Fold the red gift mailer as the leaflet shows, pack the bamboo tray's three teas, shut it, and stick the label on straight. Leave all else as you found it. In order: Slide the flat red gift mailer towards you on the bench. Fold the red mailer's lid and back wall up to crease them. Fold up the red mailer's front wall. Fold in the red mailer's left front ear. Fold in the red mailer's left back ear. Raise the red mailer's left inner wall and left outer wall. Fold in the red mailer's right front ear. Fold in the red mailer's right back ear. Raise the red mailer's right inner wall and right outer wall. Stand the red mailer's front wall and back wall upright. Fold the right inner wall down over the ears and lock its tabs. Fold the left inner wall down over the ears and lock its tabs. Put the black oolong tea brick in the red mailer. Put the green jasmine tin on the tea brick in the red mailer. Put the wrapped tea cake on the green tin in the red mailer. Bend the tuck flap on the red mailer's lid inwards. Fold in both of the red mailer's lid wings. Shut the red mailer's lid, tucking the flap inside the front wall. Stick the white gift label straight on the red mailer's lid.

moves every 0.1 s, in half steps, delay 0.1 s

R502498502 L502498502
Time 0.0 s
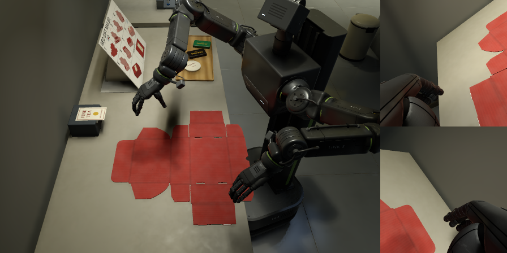C546 R464692453500600500406500465081t513490603i518589604m503590605r489590602l476588586e498643537 L539703378500600500594500535081t513510603i518411604m503410605r489410602l476412586e636658393

R502496502 L502496502
R502490502e500492498 L502488502e498492498
R502478504e500480498 L500478504e498480498
R500466504e500468498 L500466504e498466498
R500454504e500458498 L500454504e498456498
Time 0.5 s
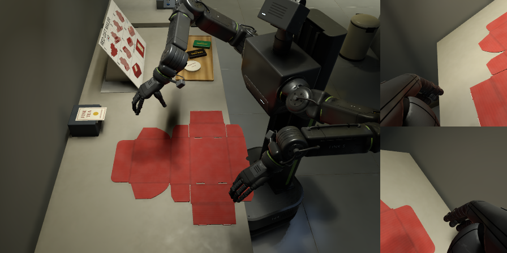C546 R464691453500600500406500465081t513490603i518589604m503590605r489590602l476588586e499642537 L539702378500600500594500535081t513510603i518411604m503410605r489410602l476412586e636657393

R500442502e500450498 L502442502e498450498
R502432502e502444498 L502432502e498446498
R502434502e502442498 L502434502e498446498
R502438504e500444498 L502438502e498446498
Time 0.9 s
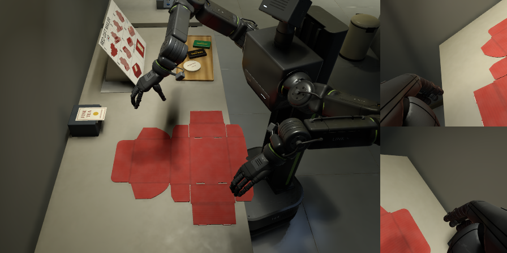C546 R464682453500600500406500465081t513490603i518589604m503590605r489590602l476588586e499634537 L539693378500600500594500535081t513510603i518411604m503410605r489410602l476412586e636650393

R502442504e500444498 L502442502e498446498
R500442504e500446498 L500442504e498444498
R500444502e500446498 L500444504e498446498
R502442502e500446498 L500442504e498446498
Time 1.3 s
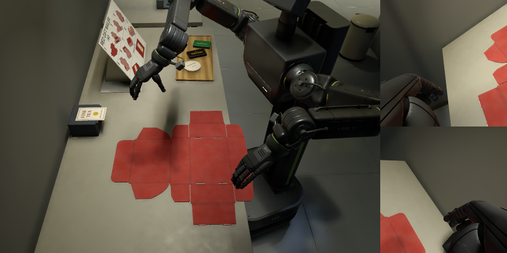C546 R464673453500600500406500465081t513490603i518589604m503590605r489590602l476588586e499625537 L539684378500600500594500535081t513510603i518411604m503410605r489410602l476412586e636641393

R502444502e500446498 L502442502e498446498
R502446504e498446498 L502444502e498446498
R502444504e498444498 L502442502e498444498
R500440504e500442498 L502440504e498442498
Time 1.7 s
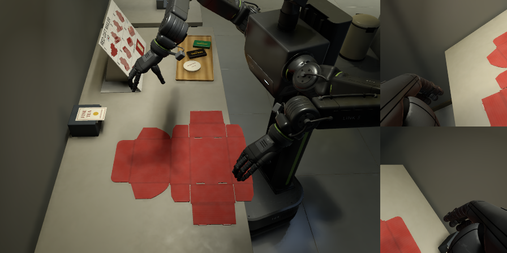C546 R464664453500600500406500465081t513490603i518589604m503590605r489590602l476588586e499616537 L539675378500600500594500535081t513510603i518411604m503410605r489410602l476412586e636632393

R500438502e500442498 L502438504e498442498
R502440502e500442498 L502440504e498442498
R502440502e500442498 L502440502e498442498
R502442504e500442498 L500442502e498442498
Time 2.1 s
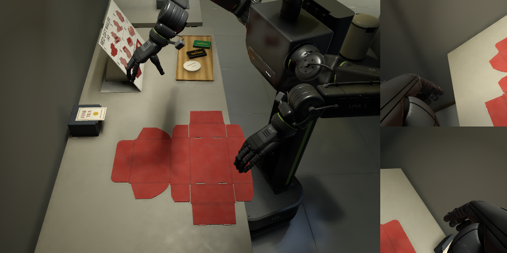C546 R464655453500600500406500465081t513490603i518589604m503590605r489590602l476588586e499607537 L539666378500600500594500535081t513510603i518411604m503410605r489410602l476412586e636623393

R502442504e500444498 L500442502e498442498
R502440504e500444498 L500440504e498444498
R502442504e498446498 L502442504e498444498
R500440504e500444498 L502440504e498444498
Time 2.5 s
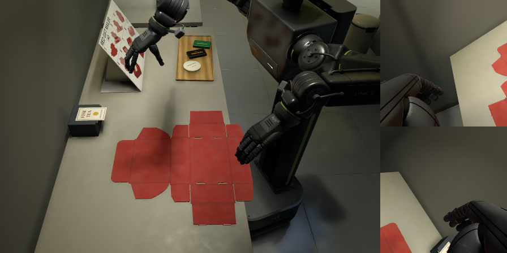C546 R464646453500600500406500465081t513490603i518589604m503590605r489590602l476588586e499598537 L539657378500600500594500535081t513510603i518411604m503410605r489410602l476412586e636614393

R500442504e500444498 L502440502e498444498
R500442502e500444498 L502440502e498444498
R502444502e498444496 L502444502e498444498
R502450502e498446498 L502450504e498442498
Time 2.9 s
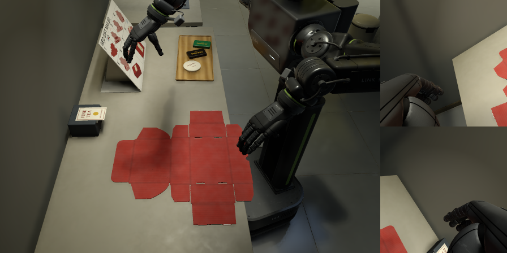C546 R464637453500600500406500465081t513490603i518589604m503590605r489590602l476588586e499589537 L539648378500600500594500535081t513510603i518411604m503410605r489410602l476412586e636605393

R502460504e498454498 L502460504e498450498
R502472504e498468498 L502472504e498464498
hold
hold
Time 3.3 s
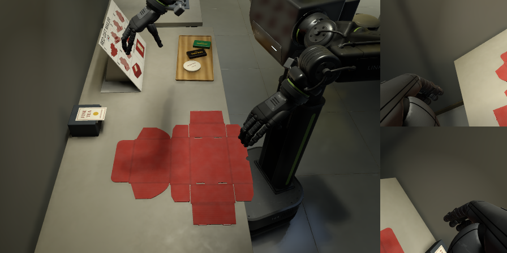C546 R464630453500600500406500465081t513490603i518589604m503590605r489590602l476588586e498581537 L539641378500600500594500535081t513510603i518411604m503410605r489410602l476412586e636596393

hold
hold
B500501500
B499507500
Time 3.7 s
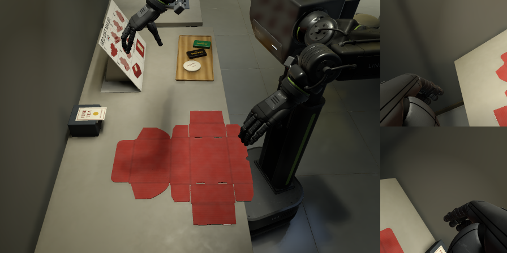C546 R464630453500600500406500465081t513490603i518589604m503590605r489590602l476588586e498580537 L539640378500600500594500535081t513510603i518411604m503410605r489410602l476412586e636595393

B498518501
B496530502
B495539502
B493547502
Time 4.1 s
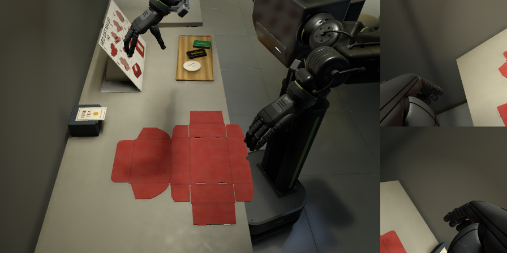C546 R467629448500600500406500465081t513490603i518589604m503590605r489590602l476588586e501580530 L542640373500600500594500535081t513510603i518411604m503410605r489410602l476412586e639595387

B493552503
B493554503
B493554503
B493552502
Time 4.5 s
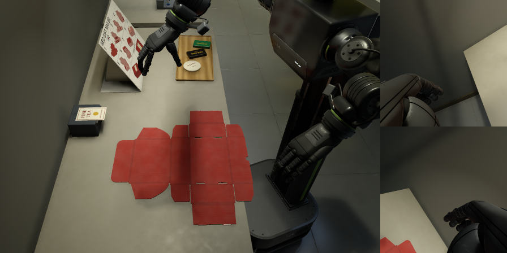C546 R478629426500600500407500464081t513490603i518589604m503590605r489590602l476588586e511580511 L554640352500600500593500536081t513510603i518411604m503410605r489410602l476412586e650595369

B494547502
B495539502
B496530502
B497519501
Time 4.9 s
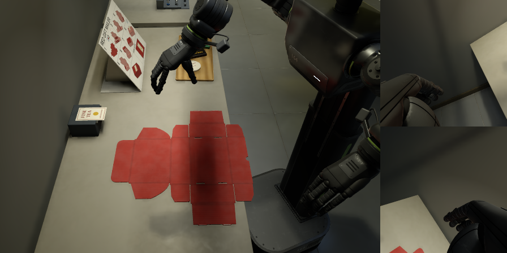C546 R489629406500600500407500463081t513490603i518589604m503590605r489590602l476588586e521580493 L566641332500600501593500536081t513510603i518411604m503410605r489410602l476412586e661595351

B499508500
hold
hold
L500498502
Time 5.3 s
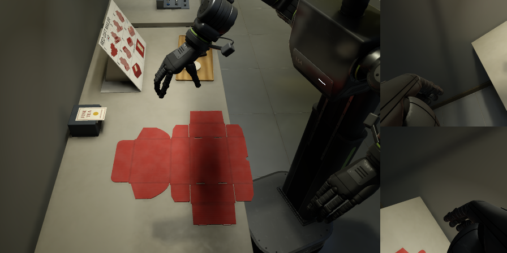C546 R490629404500600500407500463081t513490603i518589604m503590605r489590602l476588586e523580489 L567640330500600500593500536081t513510603i518411604m503410605r489410602l476412586e663595347

hold
hold
hold
hold
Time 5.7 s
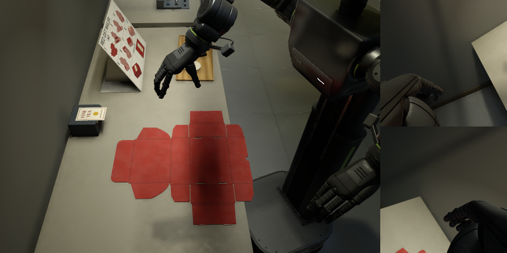C546 R491629403500600500407500463081t513490603i518589604m503590605r489590602l476588586e523580488 L567640330500600500593500536081t513510603i518411604m503410605r489410602l476412586e663596347

hold
hold
hold
hold
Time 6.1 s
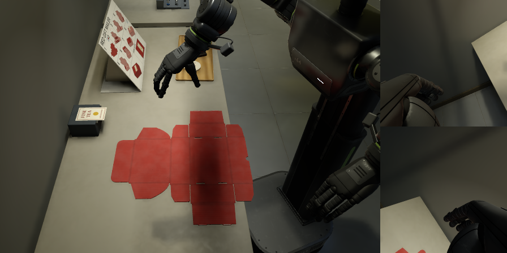C546 R490629404500600500407500463081t513490603i518589604m503590605r489590602l476588586e523580488 L567640330500600500593500536081t513510603i518411604m503410605r489410602l476412586e663595347

hold
R506500500498500498500
R518506490490496490500
R537514473479492479500
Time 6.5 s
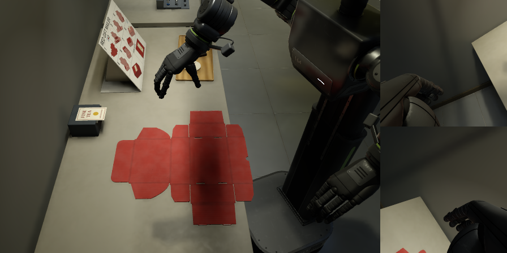C546 R491629403501600500407500463081t513490603i518589604m503590605r489590602l476588586e523580488 L567640330500600500593500537081t513510603i518411604m503410605r489410602l476412586e663595347

R561518454467490465500
R584516436455488449500
R604506425444488433500
R616490421432490418500e454586511
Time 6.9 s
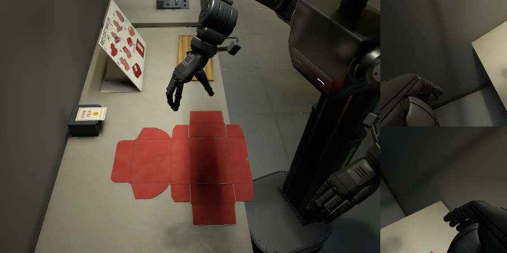C546 R499632396516598486410509458081t513490603i518589604m503590605r489590602l476588586e520584489 L567640330500600500593500536081t513510603i518411604m503410605r489410602l476412586e663595347

R622476425427498404500e450606515
R616468435427508386500
R603470447434520370500
R583476462444530353500e464656515
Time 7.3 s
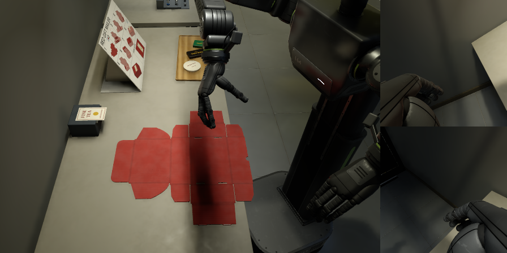C546 R521629381563562452423537447081t513490603i518589604m503590605r489590602l476588586e513598490 L567640330500600500593500537081t513510603i518411604m503410605r489410602l476412586e663595347

R559476474454536337500e476672515
R530472489459538323500e489682520
R494468508463538309500e507692526
R455466529463538299500e523692537
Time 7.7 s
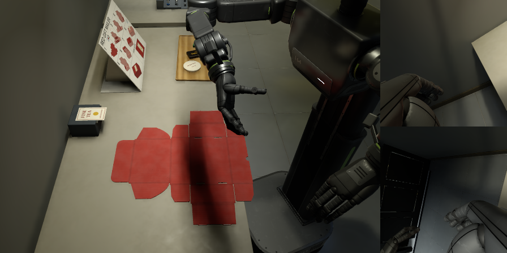C546 R531623376575494434456571445081t513490603i518589604m503590605r489590602l476588586e509622493 L567640330500600500593500536081t513510603i518411604m503410605r489410602l476412586e663595347

R411478552462536293500e543696545
R374504579462536287500e563692552
R343542604458534285500
R329586629454534285500
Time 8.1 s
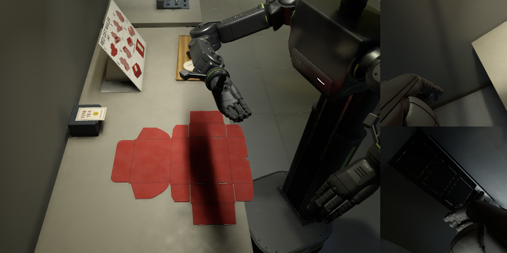C546 R519616381511427432527568432081t513490603i518589604m503590605r489590602l476588586e513651499 L567640330500600500593500537081t513510603i518411604m503410605r489410602l476412586e663596347

R330634653448536289500
R345676672444540295500e636644578
R371710690441544306500e646624582
R405732703437550318500e652600586
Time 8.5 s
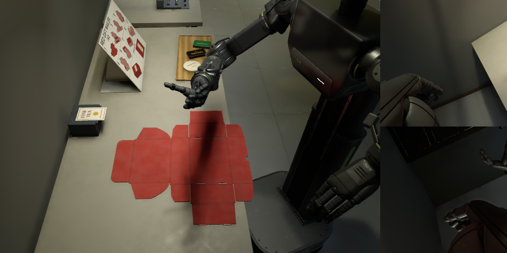C546 R486638406416464459548485414081t513490603i518589604m503590605r489590602l476588586e529677511 L567640330500600500593500536081t513510603i518411604m503410605r489410602l476412586e663596347

R444742712435558330500e656580586
R482740715438564344500e656558584
R518728714442570359500e650538582
R548708707447574375500e642520576
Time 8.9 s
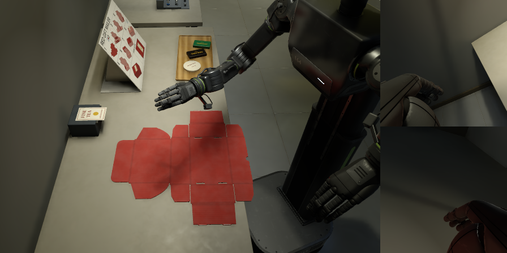C546 R476677439410541485484438423081t513490603i518589604m503590605r489590602l476588586e552690525 L567640330500600500593500536081t513510603i518411604m503410605r489410602l476412586e663596347

R569686696453576389500e632506572
R581660682459574403500e620494565
R588634664468570417500e608484557
R590608646474566431500e593480550
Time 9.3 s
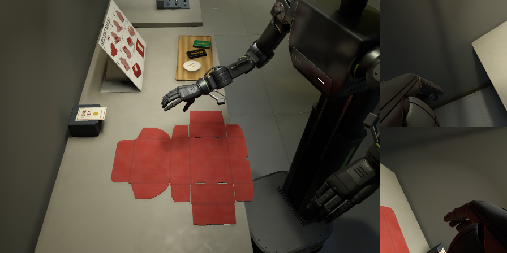C546 R487707470446584497425450457081t513490603i518589604m503590605r489590602l476588586e574692538 L567640330500600500593500536081t513510603i518411604m503410605r489410602l476412586e663596347

R585586626480560443500e579476544
R577566606487552454500e563478536
R564548584491540464500e549480529
R548532563495530474500e535484521
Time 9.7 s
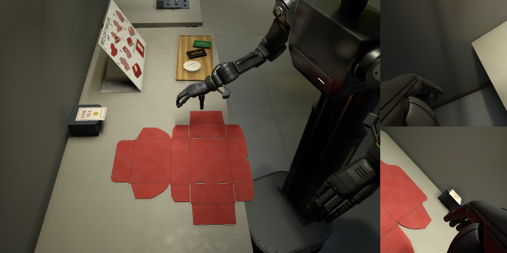C546 R499720487471596499405471485081t513490603i518589604m503590605r489590602l476588586e587689545 L567640330500600500593500536081t513510603i518411604m503410605r489410602l476412586e663596347

R531520539498520484500e522490513
R517510522
R508504510
hold
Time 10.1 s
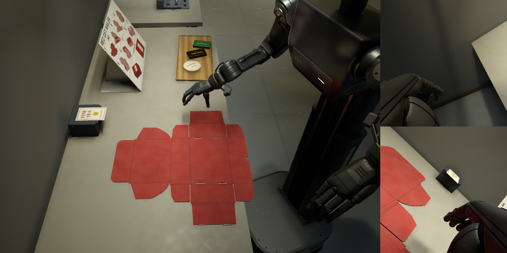C546 R506725495482598500402482499081t513490603i518589604m503590605r489590602l476588586e592687548 L567640330500600500593500537081t513510603i518411604m503410605r489410602l476412586e663596347

hold
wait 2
R498522500500500484500 L479532523500504500500
R494544500499500468500 L457566541500508498500
R490562500501500456500 L440596558500510496500
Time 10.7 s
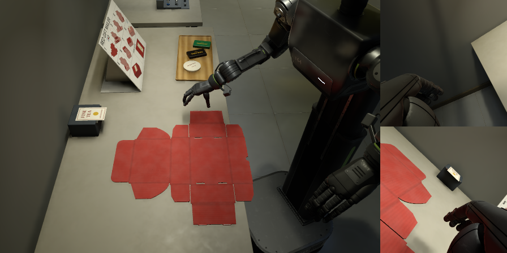C546 R506726495486599500401486499081t513490603i518589604m503590605r489590602l476588586e591687548 L566642331500600500593500536081t513510603i518411604m503410605r489410602l476412586e663596346

R488566502501500454500 L432608564500512496500
R492548502499500466500 L430610566502512498500
R496526502499500480500 L432610568502512498500
L434608566502512498500
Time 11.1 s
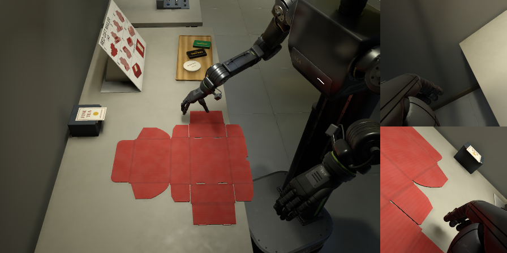C546 R505736495508600500400508500081t513490603i518589604m503590605r489590602l476588586e583688546 L555659341503600500596497529081t513510603i518411604m503410605r489410602l476412586e652606337

L434608566500510498500e409712480
L432608566500510498500e408680500
L430608570500512498500e408644514
L428608572500514498500e413622524
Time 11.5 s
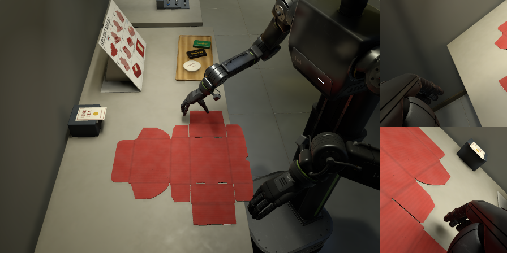C546 R505736495510599500401510499081t513490603i518589604m503590605r489590602l476588586e581689546 L544677350505600501597495524081t513510603i518411604m503410605r489410602l476412586e638637332

L430608572500514498500
L432608570500512498500
L432610568500512498500
L432610566500512498500
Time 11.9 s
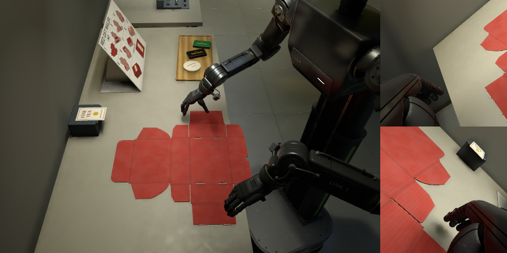C546 R505736495510599500401510500081t513490603i518589604m503590605r489590602l476588586e581688546 L533694361506600501598494517081t513510603i518411604m503410605r489410602l476412586e625656336

L432610566500512498500
L432610566500514498500
L432610566500514498500
L432610566500512498500
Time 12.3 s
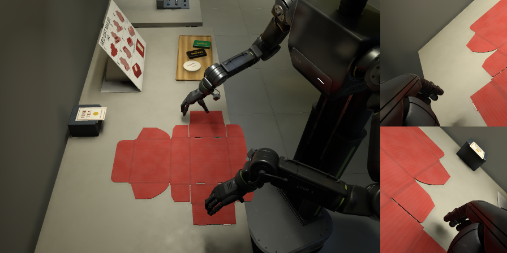C546 R505736495510599500401510500081t513490603i518589604m503590605r489590602l476588586e581688546 L522711371508600501599492510081t513510603i518411604m503410605r489410602l476412586e613669345

L434610566500512498500
L434610566500512498500
L438606562500512498500
L455576543
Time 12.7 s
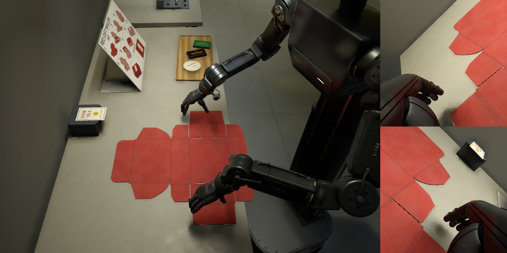C546 R505736495510599500401510500081t513490603i518589604m503590605r489590602l476588586e581688546 L511729382510599500599490504081t513510603i518411604m503410605r489410602l476412586e602678356

L475544525
hold
hold
hold
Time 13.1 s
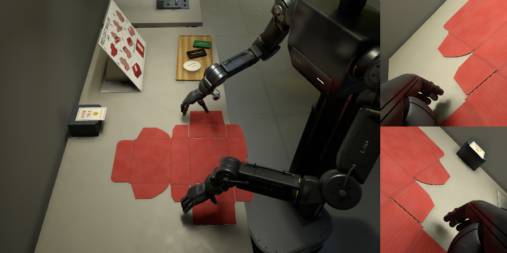C546 R505736496510599500401510500081t513490603i518589604m503590605r489590602l476588586e581688546 L506736386511599500599489501081t513510603i518411604m503410605r489410602l476412586e596681363

hold
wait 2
R504498500
L504496498
hold
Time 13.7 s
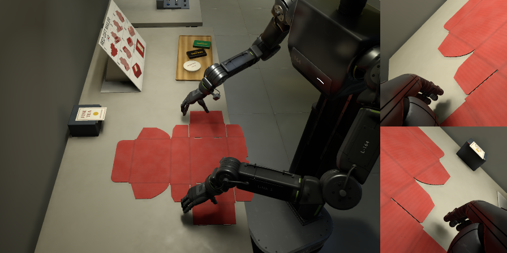C546 R505736496510599500401510500081t513490603i518589604m503590605r489590602l476588586e581688546 L506736386511599500599489501081t513510603i518411604m503410605r489410602l476412586e596681363

hold
hold
L502500500
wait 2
R508528500 L508530502
R516556502 L516556502
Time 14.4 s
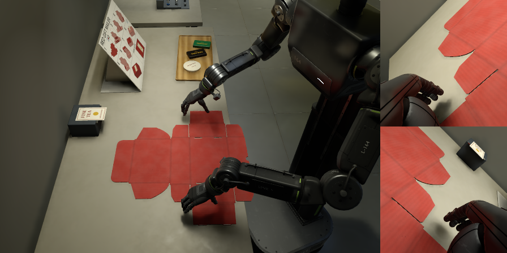C546 R505736495510599500401510500081t513490603i518589604m503590605r489590602l476588586e581688546 L506736386511599500599489501081t513510603i518411604m503410605r489410602l476412586e596681363

R526558501 L526558501
R538540501 L534540501500502500500
R558520500 L554520501
R578508500500502500500 L572506500e557500470
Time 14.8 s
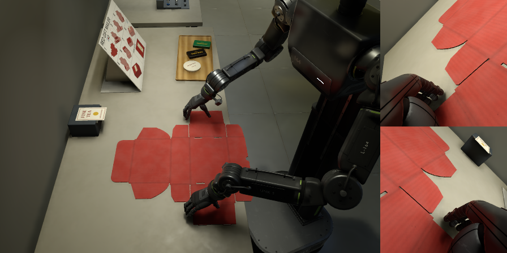C546 R508744496510599500401510499081t513490603i518589604m503590605r489590602l476588586e585689545 L509744386511599500599489501081t513510603i518411604m503410605r489410602l476412586e598683364

R594502499 L586504500500502500500
R598502499 L588502500
R574502500500502498500m500497501e552482513 L566502500m500502501
R542500501 L540500501m500503501
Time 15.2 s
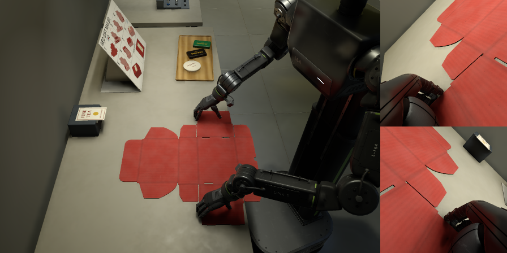C546 R521745496510600500400510500081t513490603i518590604m503591605r489590602l476588586e596687546 L520745386510600500600490500081t513510603i518410604m503409605r489410602l476412586e608683359

R514490502m500497501 L512490500
R496476502500500500500m500497501 L496476500500502500500
R492456504500496510500 L492456498500504510500m500503500
R492442506499492520500m500500499 L494440494501508520500m500500499
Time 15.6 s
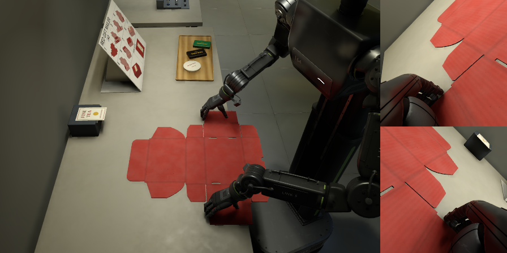C546 R526744496510599500401510501081t513490603i518589604m503589606r489590602l476588586e599686548 L525744386510600500599490499081t513510603i518411604m503411606r489410602l476412586e612682358

R496432508499490528500m500501499 L496432492501510528500m500499500
R498432508499488532500 L498432492503512532500
R498450506m500501500 L498450494503510524500
R498472504500494514500
